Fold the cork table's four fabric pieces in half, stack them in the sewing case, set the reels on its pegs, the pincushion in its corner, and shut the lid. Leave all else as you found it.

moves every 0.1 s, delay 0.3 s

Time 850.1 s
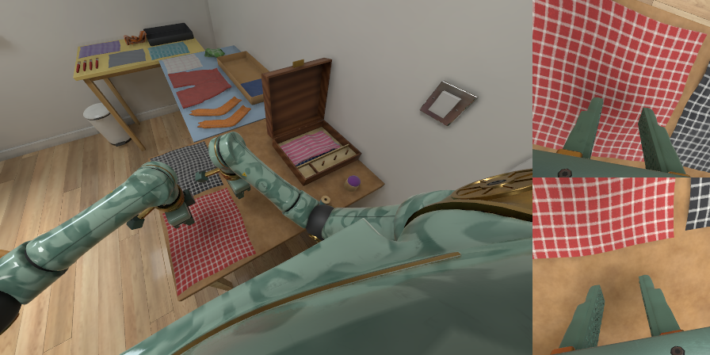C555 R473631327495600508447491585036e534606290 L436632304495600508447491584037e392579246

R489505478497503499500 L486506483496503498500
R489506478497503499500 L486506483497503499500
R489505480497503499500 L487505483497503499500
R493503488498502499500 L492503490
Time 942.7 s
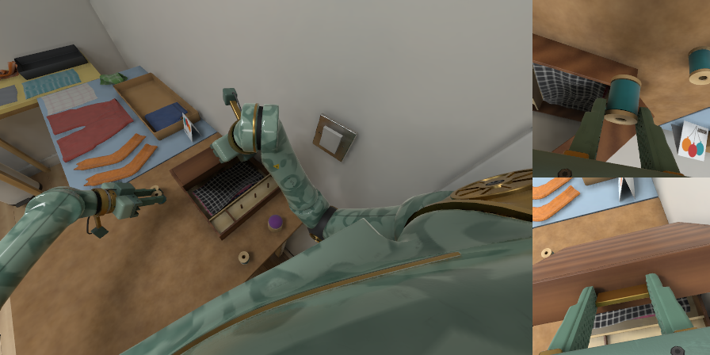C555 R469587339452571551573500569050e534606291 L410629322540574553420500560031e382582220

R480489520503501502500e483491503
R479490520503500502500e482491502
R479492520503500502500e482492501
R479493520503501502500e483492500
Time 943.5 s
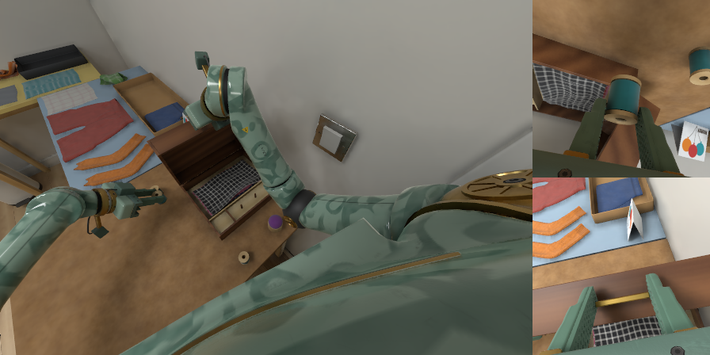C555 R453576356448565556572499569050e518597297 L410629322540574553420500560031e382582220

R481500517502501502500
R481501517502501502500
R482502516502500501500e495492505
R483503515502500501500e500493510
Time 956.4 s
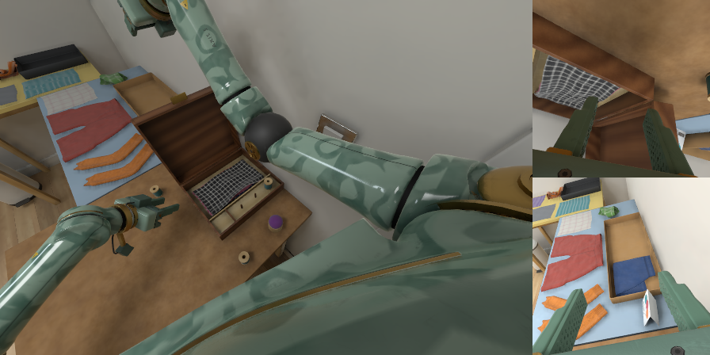C555 R427535387440547564573500568073e499558314 L420629315526574562408501538047e385587212

L475506510500498501500
L475507512500498500500
L475509513500498500500
L476509514500498500500
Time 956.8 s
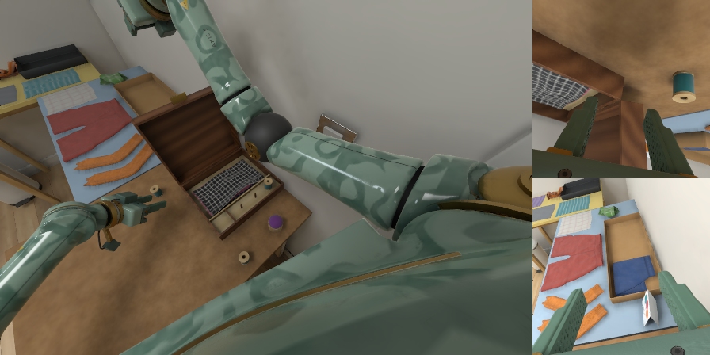C555 R427535387440547564573500568073e499558314 L407632319523575563406500535047e383585214

L478510515500498500500
L478510517501498500500
L481510517
L489506510500499501500
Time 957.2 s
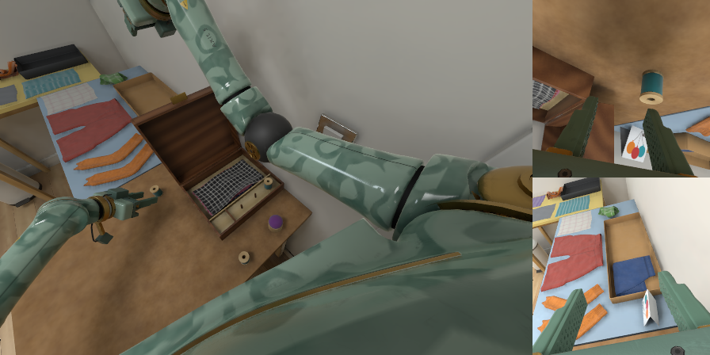C555 R427535387440547564573500568073e499558314 L397635324522575563405501532047e384585218

hold
L500499500
hold
hold
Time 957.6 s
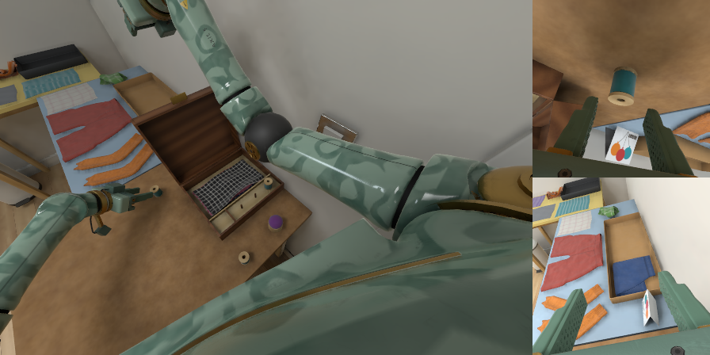C555 R427535387440547564573500568073e499558314 L389640330521574564405500531047e386585225

L501502502
L502504504
L502506505
L503507506
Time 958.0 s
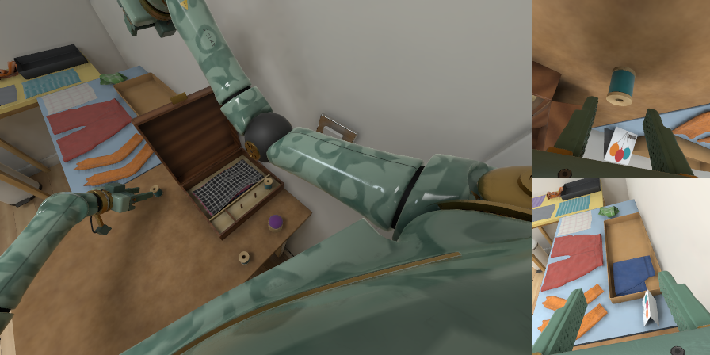C555 R427535387440547564573500568073e499558314 L389639331520574564405500530047e386585225

L504508508
L503509508
L503509508
L503508507
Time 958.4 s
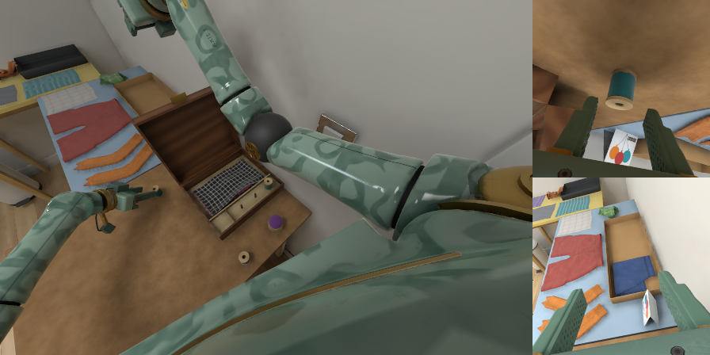C555 R427535387440547564573500568073e499558314 L390643333520574564405500530047e389587229

L502506506
L502504505
L501502503
hold
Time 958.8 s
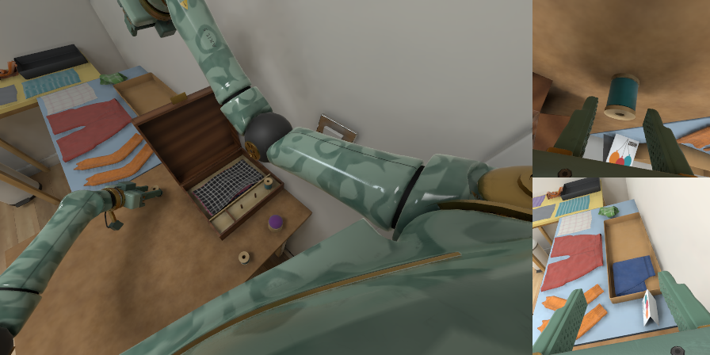C555 R427535387440547564573500568073e499558314 L391646336520574564405500530047e391588232

hold
L501499499500500500497
hold
L500500499500500500497
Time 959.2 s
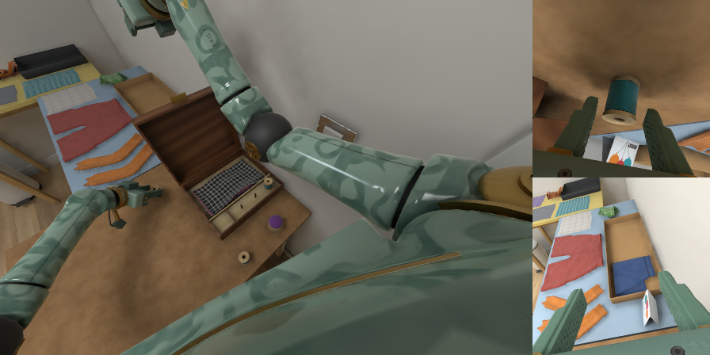C555 R427535387440547564573500568073e499558314 L391648338520574564405500530047e393588234

L500500500500500500497
L500499500500500500497
L500499500500500500497
L500499499500500500497
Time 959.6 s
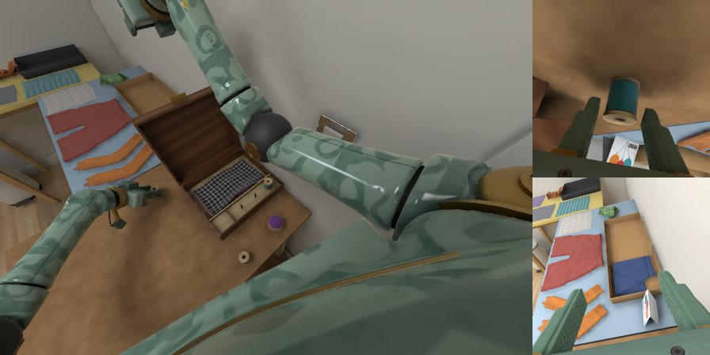C555 R427535387440547564573500568073e499558314 L391648338520575564405500530041e393588234

L501499499500500500497
L501500500500500500497
L500500500500500500497
L500499500500500500497
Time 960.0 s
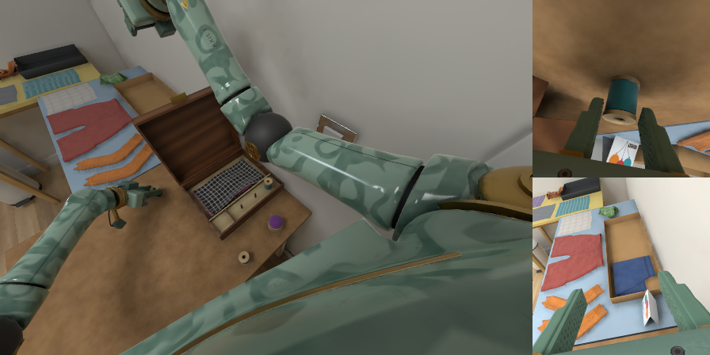C555 R427535387440547564573500568073e499558314 L391647338520575564405500530035e392588234

L500499499500500500497
hold
hold
hold
hold
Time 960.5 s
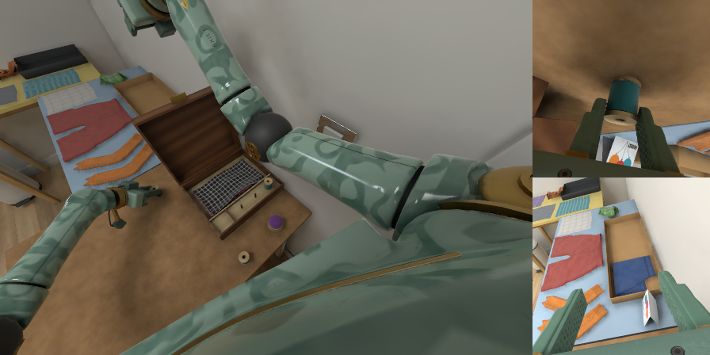C555 R427535387440547564573500568073e499558314 L391648338520575563405500530031e393588234

L500495498
L500490497
L500488496
L502487495
L504488494
L505489494
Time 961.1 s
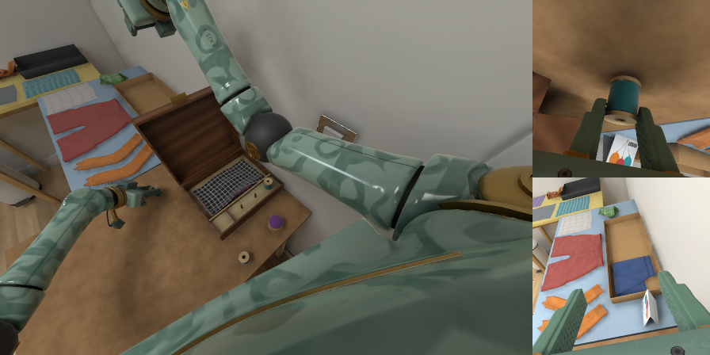C555 R427535387440547564573500568073e499558314 L391645337520575563405500530031e391587232

L508488493
L511487491
L515486488500501500500
L520486486500502500500
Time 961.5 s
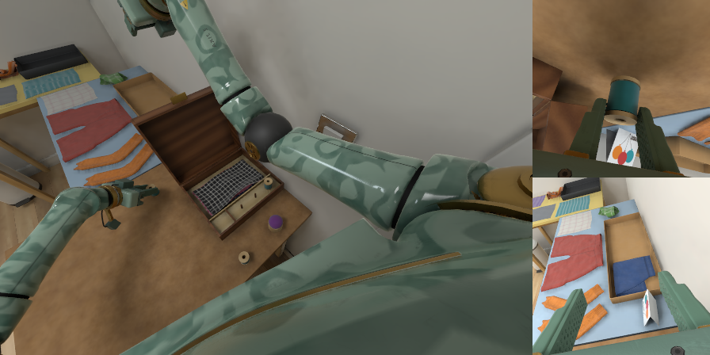C555 R427535387440547564573500568073e499558314 L393641335520575563405500530031e389586229

L524486484
L528487482500502500500
L529489482500503500500
L530491483500503500500
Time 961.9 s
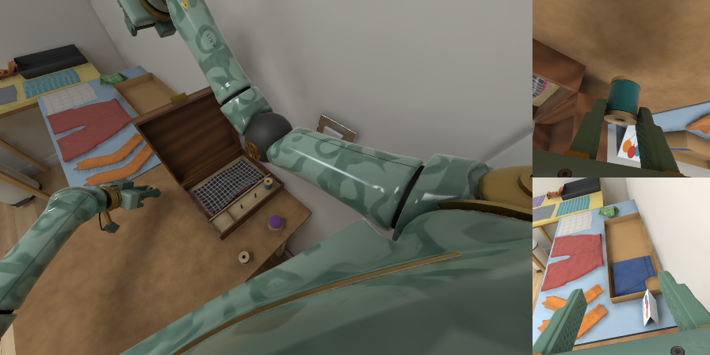C555 R427535387440547564573500568073e499558314 L399635330521574563405500531031e386585224

L530493484500503500500
L530495486500503500500
L531497488500503499500
L533499490500503499500
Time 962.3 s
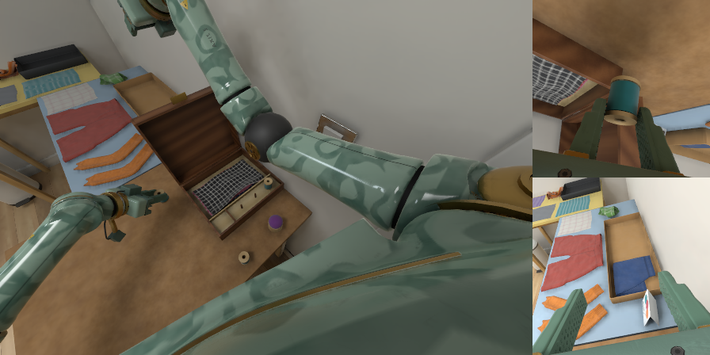C555 R427535387440547564573500568073e499558314 L413629322523574563406500535031e385586216

L537500492500504500500
L541500494500505500500
L543499496500505500500
L544499497500505500500
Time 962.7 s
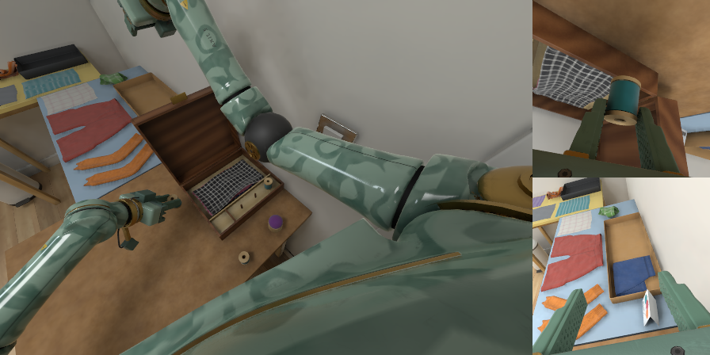C555 R427535387440547564573500568073e499558314 L425629317526574562408500538031e387588215

L542499500500505500500
L541500502500505500500
L537500505500504500500
L532499506500503500500e522510515
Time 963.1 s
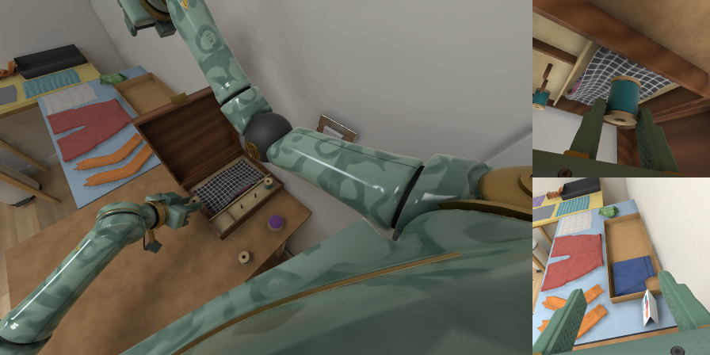C555 R427535387440547564573500568073e499558314 L446629315531574559411500546031e395595221

L528499507
L525500509500502500500
L524501510500502500500
L523501510500502500500
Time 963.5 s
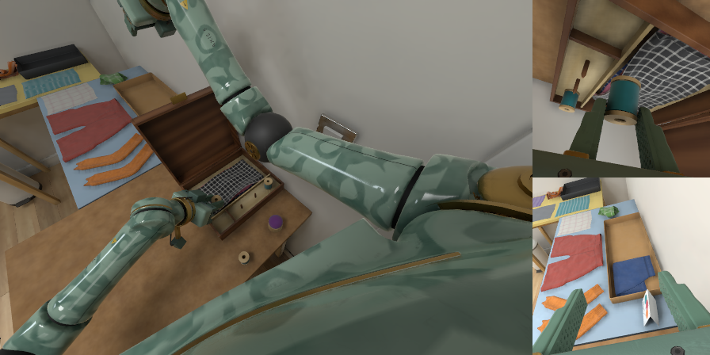C555 R427535387440547564573500568073e499558314 L460629318534574558414500551031e402599227

L522502509
L521502509500501500500
L521502510500501500500
L520502511500501500500
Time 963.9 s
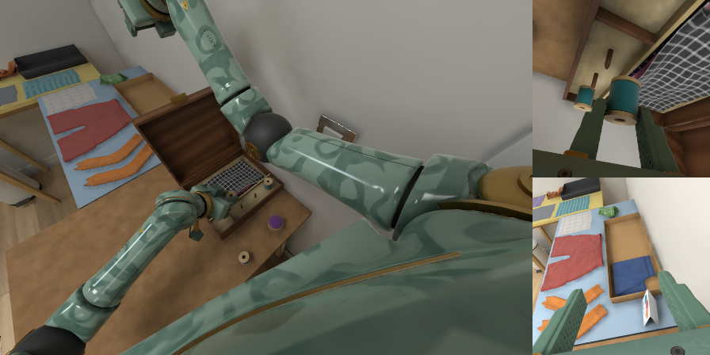C555 R427536387440547564573500568073e499558314 L471629322535574557415500553031e410601233

L519503511500501500500
L518503511
L517503511
L515503510500501499500
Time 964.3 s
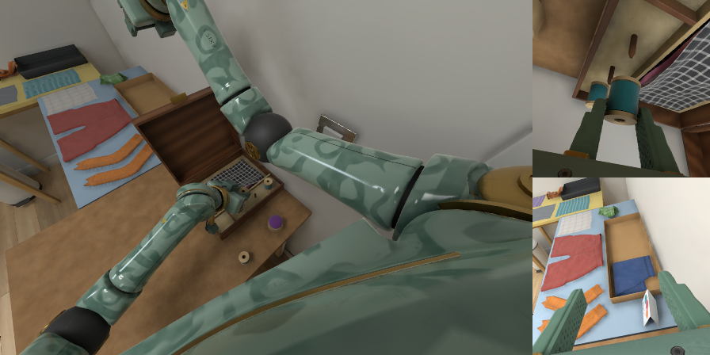C555 R427535387440547564573500568073e499558314 L481631327536575556416500555031e419601241

L509501506
L503500502501500500500
hold
hold
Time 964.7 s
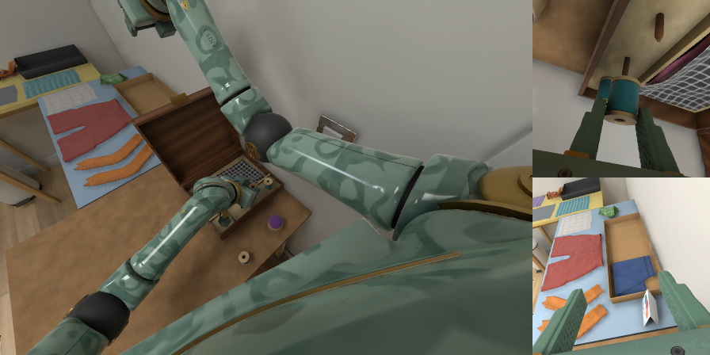C555 R427535387440547564573500568073e499558314 L487632332537575555417501555031e423601244

L499501499
L499502499
L499503498
L500503498
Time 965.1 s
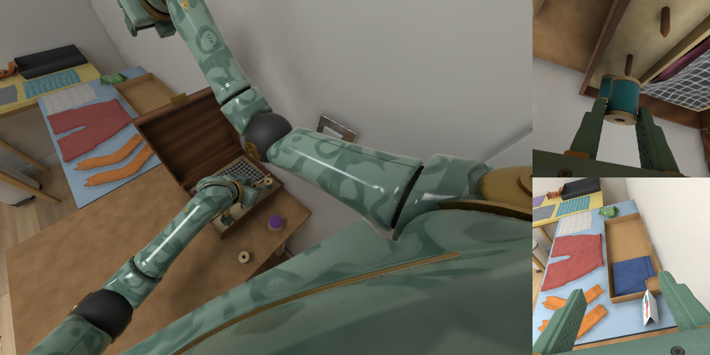C555 R427535387440547564573500568073e499558314 L488633332537574556417500555031e424601245

L500503499
L500503499
L500503499
L500503500
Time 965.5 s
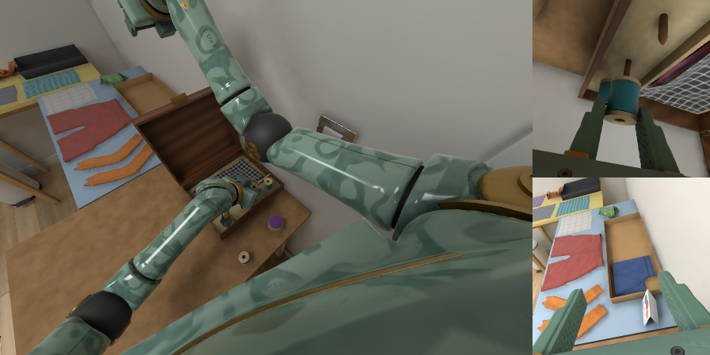C555 R427535387440547564573500568073e499558314 L488634332537574556417500555031e424602244

L501504500
L501506499
L500506499
L500506500
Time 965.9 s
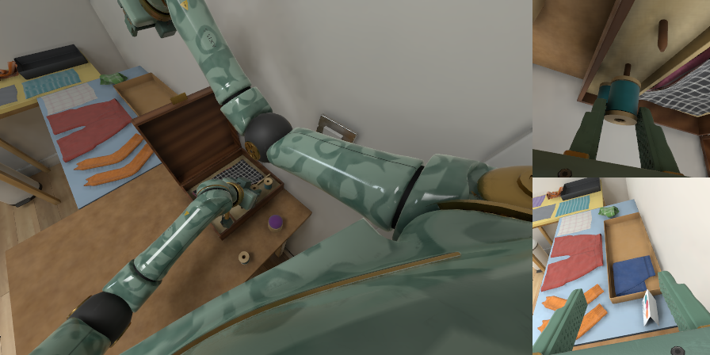C555 R427535387440547564573500568073e499558314 L488635332537574556417500555031e424602244

L500505500
L500505499
L500505499
L500505500
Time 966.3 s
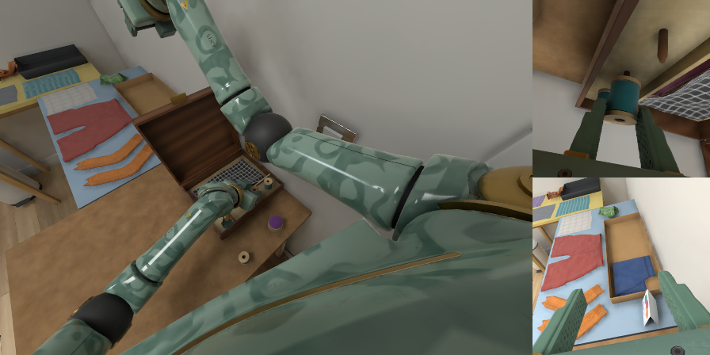C555 R427535387440547564573500568073e499558314 L488638332537574556417500555031e424602243

L501503500
L501502500
hold
hold
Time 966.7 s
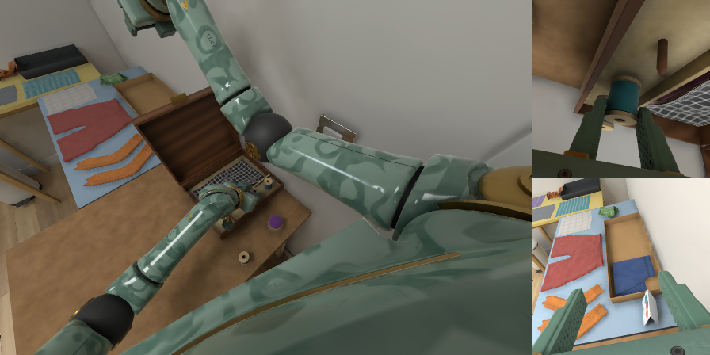C555 R427535387440547564573500568073e499558314 L488641332537574556417500555031e425602243

L500500499
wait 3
L500499500500500500513
hold
hold
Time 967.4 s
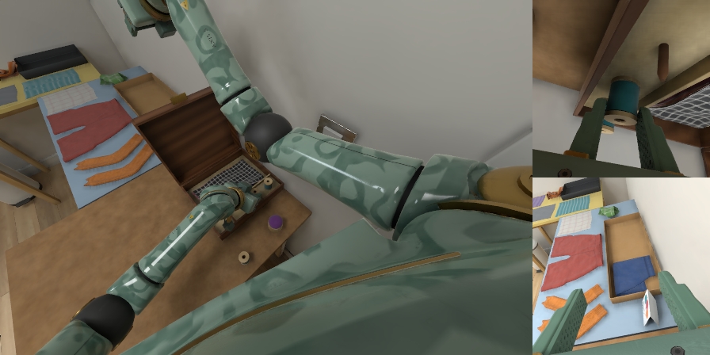C555 R427535387440547564573500568073e499558314 L488641332537574556417500555031e425603242

hold
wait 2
L500492499
L499485498
L498483497
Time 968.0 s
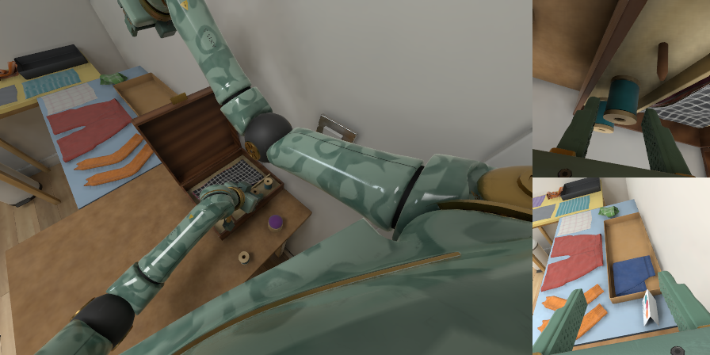C555 R427535387440547564573500568073e499558314 L488641332537574556417500555044e425603243

L497485496
L496489495
L495492494
L494494490500501500500
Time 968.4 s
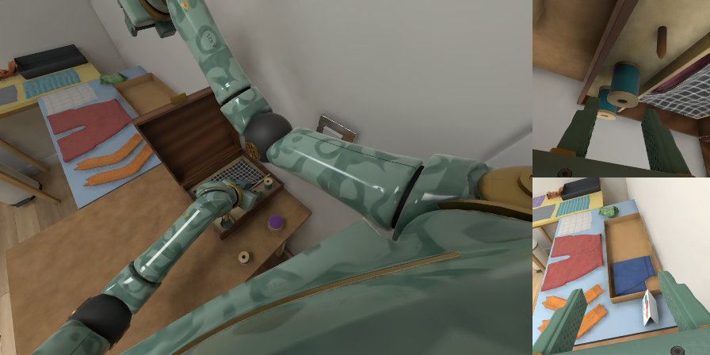C555 R427535387440547564573500568073e499558314 L487635331537574556417500555044e424602243

L493496485500502500500
L489498479500503501500
L487499473500505500500
L486499468500507500500
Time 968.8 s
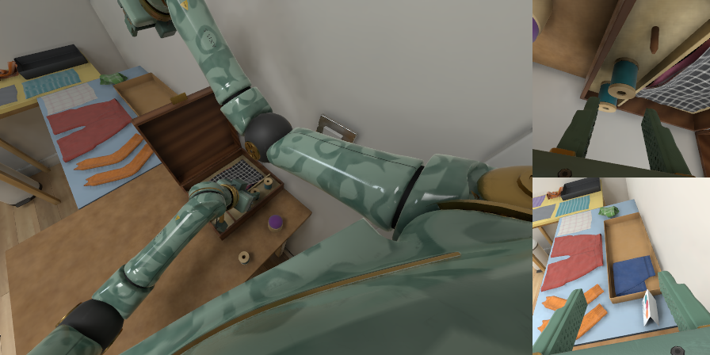C555 R427535387440547564573501568073e499558314 L484632326538574555417500556044e419602240

L485499465500507500500
L486499465500507500500
L488499465499507500503
L490499468499507500500
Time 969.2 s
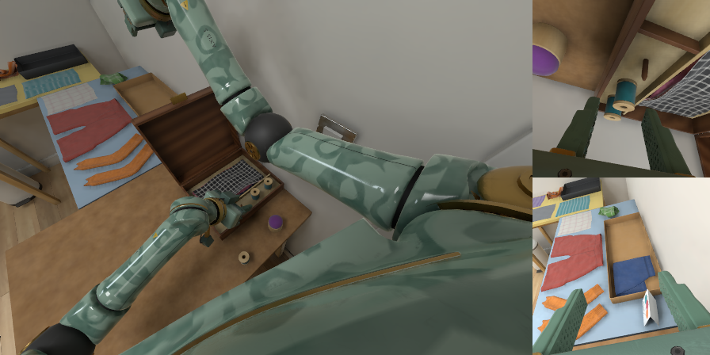C555 R427535387440547564573500568073e499558314 L479632315542574553422500562044e412602233

L492500472500506500500
L496501475500506500500
L498502477500505500500
L499502479500504500500
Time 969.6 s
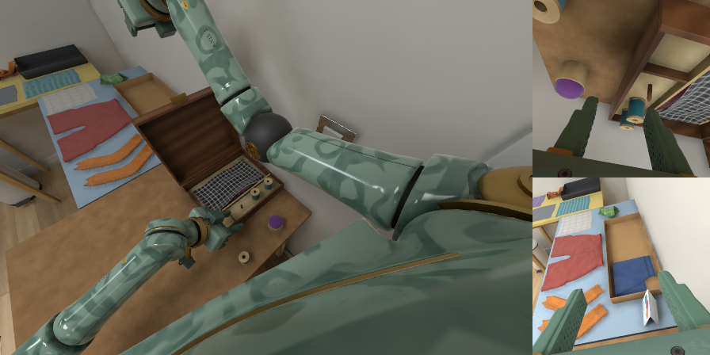C555 R427535387440547564573500568073e499558314 L474631301547574548428500570047e401600222

L499503479500504500500
L500505480500505500500
L501506481500504500500
L502507481500504500500
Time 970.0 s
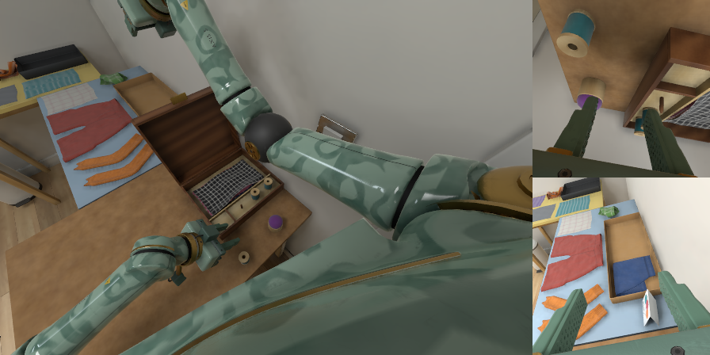C555 R427535387440547564573500568073e499558314 L473632291550574545433500575047e397598214

L503507481500504500500
L504508482499504500500
L505509483500503500500
L506509484500503500500
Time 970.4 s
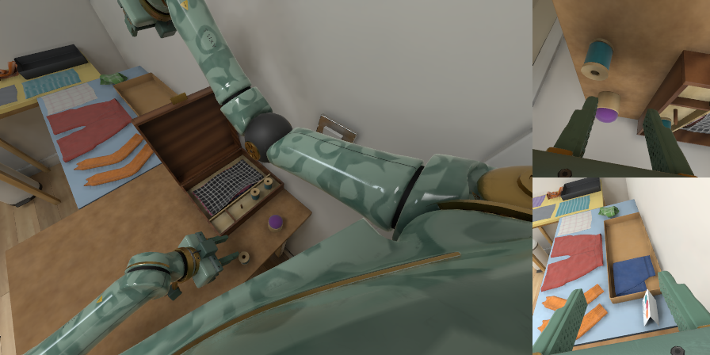C555 R427535387440547564573500568073e499558314 L473635282553574541438500579047e394596208

L507509486500503500500
L505506492
hold
hold
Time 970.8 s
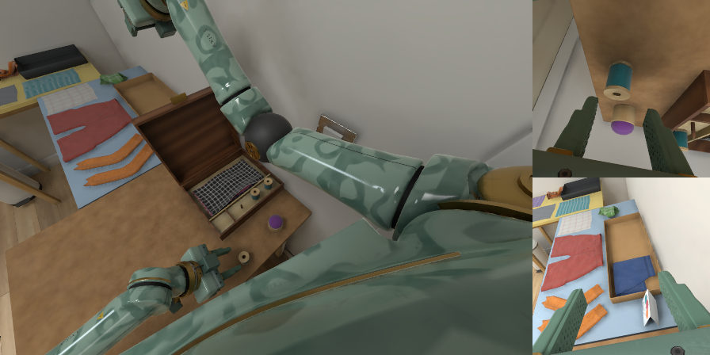C555 R427535387440547564573500568073e499558314 L475639275555574539442500582047e394596203

L500499500
hold
L501502501
L503504503
L504506504
L505507504
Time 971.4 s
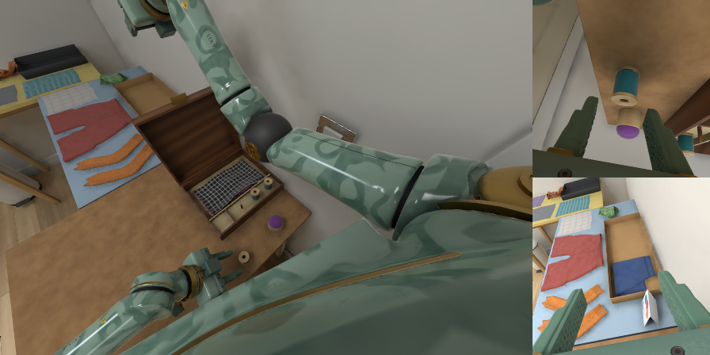C555 R427535387440547564573500568073e499558314 L476640274555574538443500582047e395596202

L505508504
L506508505
L506508505
L505507504
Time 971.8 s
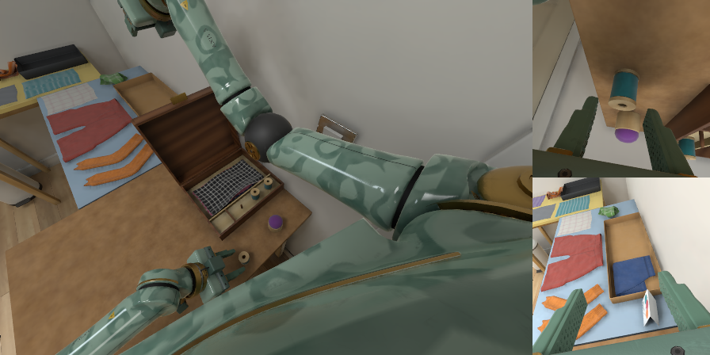C555 R427535387440547564573500568073e499558314 L478643275555574538443500582047e397598204

L504507503
L503505503
L502503502
hold
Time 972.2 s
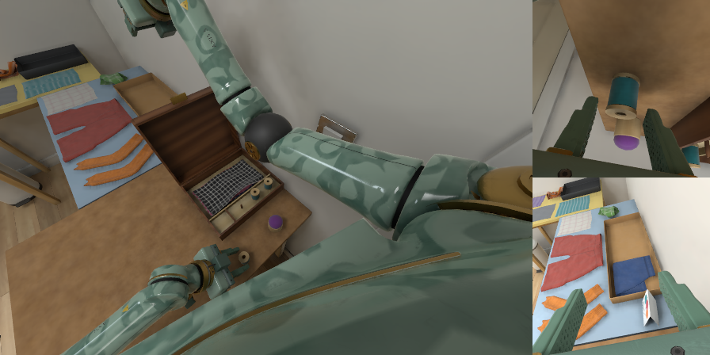C555 R427535387440547564573500568073e499558314 L480646277555574538443500582047e399600205

hold
L500499499500500500497
hold
L500500500500500500497
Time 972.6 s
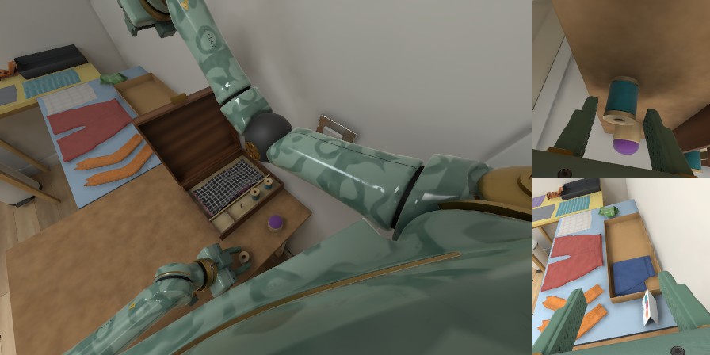C555 R427535387440547564573500568073e499558314 L481648278555574538443500582047e400601206

L500500500500500500497
L500499500500500500497
L500499500500500500497
L500500500500500500497
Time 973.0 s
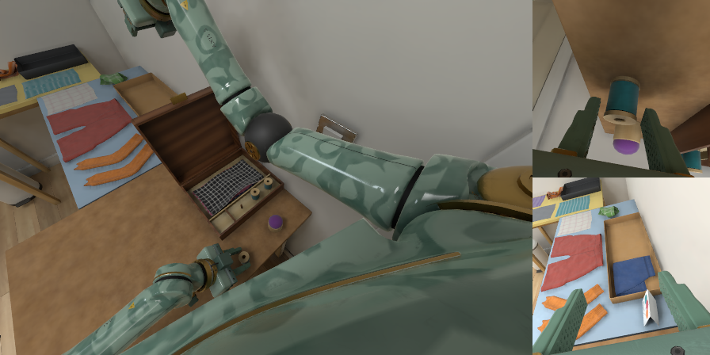C555 R427535387440547564573500568073e499558314 L481648278555574538443500582043e400601206

L500500500500500500497
L500499500500500500497
L500499499500500500497
L500500499500500500497
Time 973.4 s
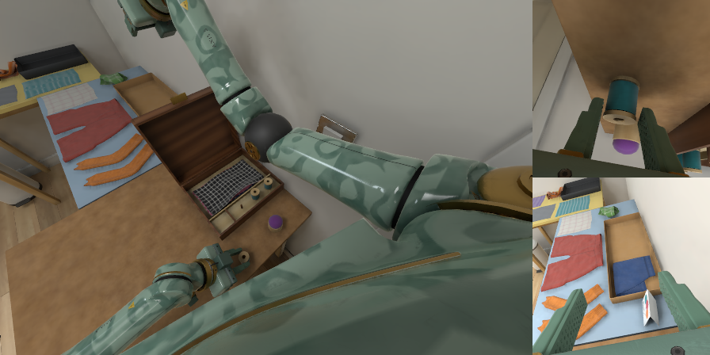C555 R427535387440547564573500568073e499558314 L481648278555574538443500582035e400601206

L501500500500500500497
hold
hold
hold
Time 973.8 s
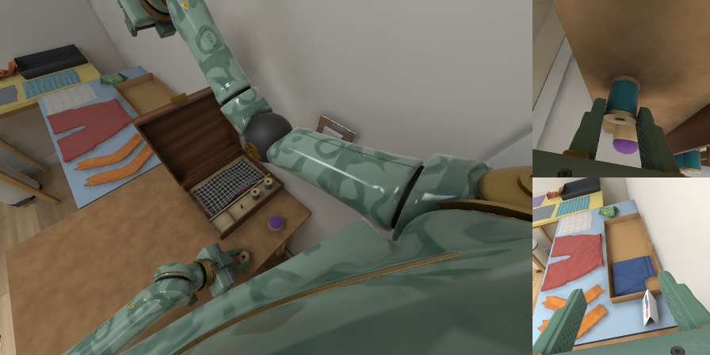C555 R427535387440547564573500568073e499558314 L481647278555574538443500582031e400601206

hold
L500494500
L500488500
L499486500
L499486500
L499487501
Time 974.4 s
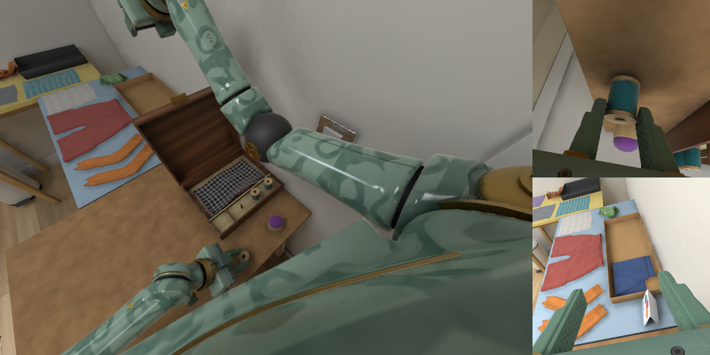C555 R427535387440547564573500568073e499558314 L481646278555574538443500582031e400601206

L499487502
L499487505500499500500
L499487508500498500500
L498487514500496500500
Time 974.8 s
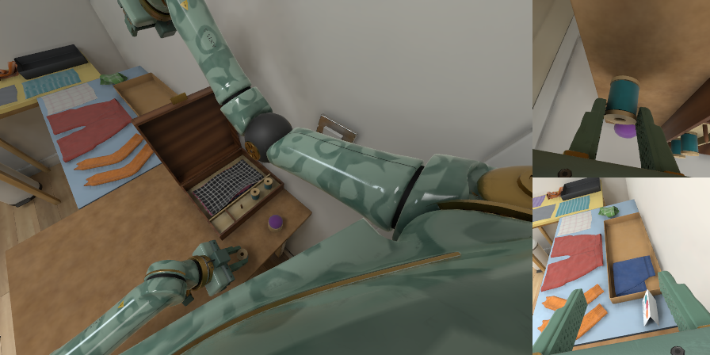C555 R427535387440547564573500568073e499558314 L480640279555574538443500582031e398599207

L498487519500494500500
L498488522500493500500
L498490523500493500500
L498492524500493500500
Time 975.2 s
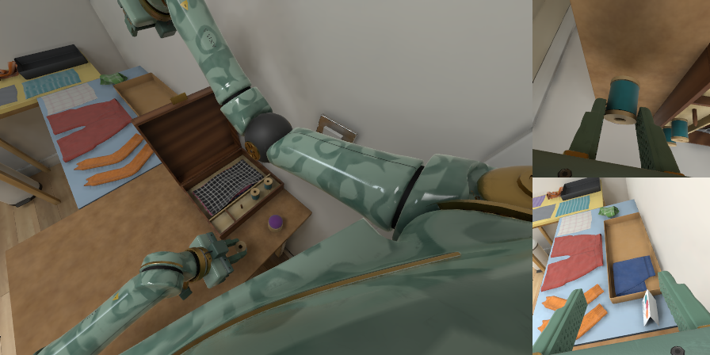C555 R427535387440547564573500568073e499558314 L479634285553574541438500579031e399600212

L499494523500494500500
L498497521501494500500
L498499519501494500500
L499500518500495500500
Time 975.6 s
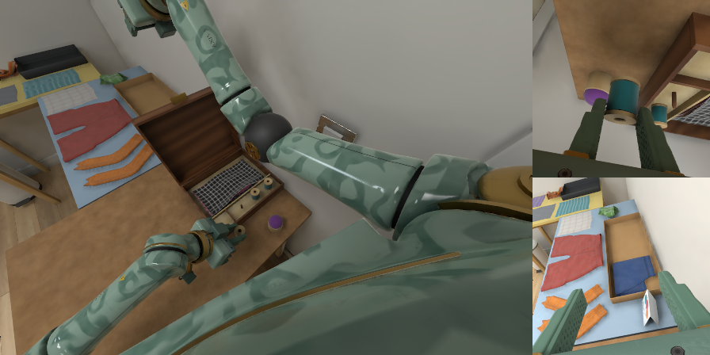C555 R427535387440547564573500568073e499558314 L479630294549574545431500573031e401601217

L499499518500495500500
L498500518500495500500
L498501519500495500500
L499501519500496500500
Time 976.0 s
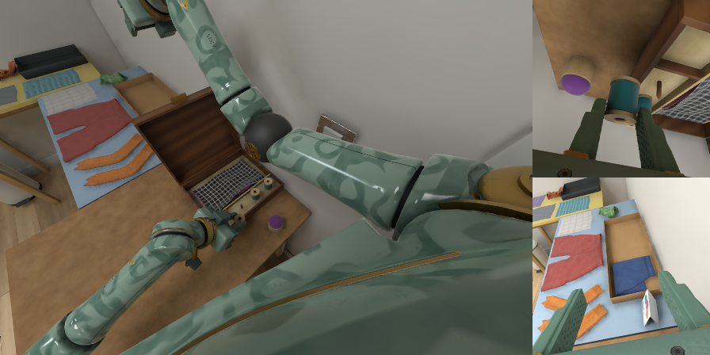C555 R427535387440547564573500568073e499558314 L478630304544574550425500566031e405602224

L499501518500496500500
L499501517500495500500
L498502517500495500500
L499503518501496500500
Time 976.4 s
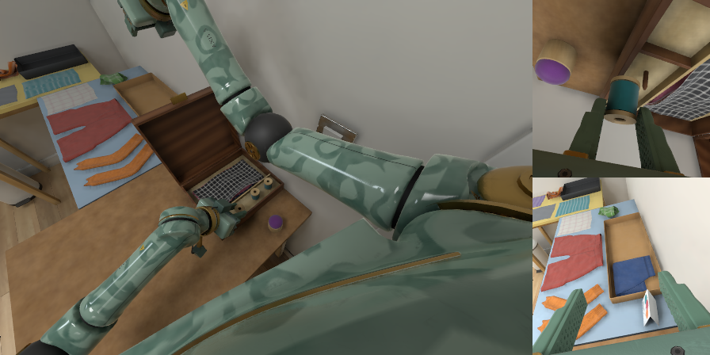C555 R427535387440547564573500568073e499558314 L477631311542574552421501562031e408602227

L499504517501496500500
L500502510
hold
L500499500
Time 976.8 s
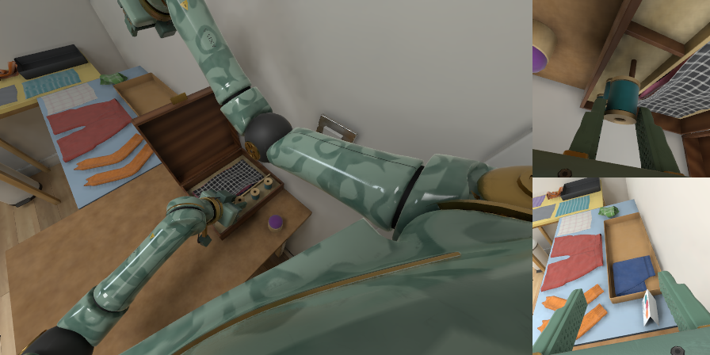C555 R427535387440547564573500568073e499558314 L476632319538574555417500556031e411602232

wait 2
L500501499
L499502498
L499503497
L499503498
